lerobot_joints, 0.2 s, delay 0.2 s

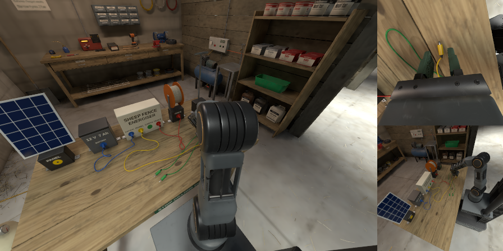R joints 28 7 125 -34 48 102, 348 -240 69, -12 -41 -90, -96 29 -1, 33. Torso joints 386. Base. Camera 10 121 601, 63 -41 -66, -55 -84 0
{"j1.pos": 27.8, "j2.pos": 7.1, "j3.pos": 124.7, "j4.pos": -34.1, "j5.pos": 48.0, "j6.pos": 102.2, "grip.pos": 35, "t1.pos": 385.9, "forward.pos": 0.0, "left.pos": 0.0, "turn_left.pos": 0.0}

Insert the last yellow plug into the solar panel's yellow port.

{"j1.pos": 27.8, "j2.pos": 7.9, "j3.pos": 124.8, "j4.pos": -34.5, "j5.pos": 47.6, "j6.pos": 103.2, "grip.pos": 35, "t1.pos": 385.9, "forward.pos": 0.0, "left.pos": 0.0, "turn_left.pos": 0.0}
